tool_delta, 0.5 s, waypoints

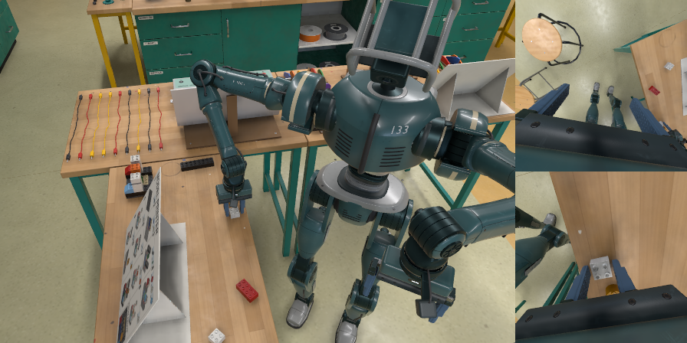R -69 1025 876, -1 100 1, -96 -1 -27, 41. L 270 673 358, 0 100 0, -90 0 43, 110. Base. Camera 1044, 1 69 72, 100 -1 0

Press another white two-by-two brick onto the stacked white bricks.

R498503492500500500460 B500500500
